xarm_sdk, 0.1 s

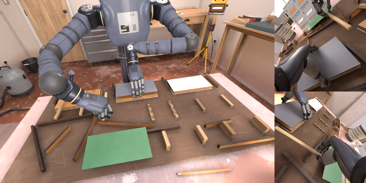R 606 -210 86, 1 -1 -100, 6 100 -1, 7, tips 15 35 124, 23 57 126, 6 57 125, -10 43 56, -22 42 51. L 405 -45 41, 1 -1 -100, -100 5 -1, 96, tips 15 20 118, 21 -114 119, 4 -114 121, -12 -113 118, -28 -107 101. Base. Camera 974 -116 482, -77 12 -63, 21 98 -6
right.set_servo_cartesian([606.1, -210.0, 85.8, -179.7, 0.6, 176.8])
right.set_gripper_position(59)
right.move_thumb(15.0, 35.0, 123.8)
right.move_index(23.3, 56.7, 125.5)
right.move_middle(5.8, 56.6, 124.9)
right.move_ring(-10.1, 43.3, 55.8)
right.move_little(-21.8, 41.9, 51.1)
left.set_servo_cartesian([405.0, -45.1, 41.1, -179.4, -0.5, -92.9])
left.set_gripper_position(850)
left.move_thumb(15.4, 20.2, 118.1)
left.move_index(20.9, -113.6, 119.2)
left.move_middle(4.1, -113.7, 120.6)
left.move_ring(-12.1, -113.4, 117.8)
left.move_little(-28.2, -106.9, 100.6)
base.move(0.0, 0.0, 0.0)

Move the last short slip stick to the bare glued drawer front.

right.set_servo_cartesian([567.0, -244.3, 74.3, -179.7, -0.1, 176.3])
right.set_gripper_position(0)
right.move_thumb(17.2, 54.9, 116.8)
right.move_index(21.6, 46.3, 121.5)
right.move_middle(5.7, 47.9, 121.1)
right.move_ring(-10.1, 43.0, 55.7)
right.move_little(-21.4, 41.9, 51.0)
left.set_servo_cartesian([404.9, -45.1, 41.3, -179.3, -0.5, -92.9])
left.move_thumb(14.8, 18.3, 119.1)
left.move_index(20.8, -110.6, 120.4)
left.move_middle(4.1, -113.5, 120.7)
left.move_ring(-12.1, -113.3, 117.8)
left.move_little(-28.2, -107.0, 100.8)
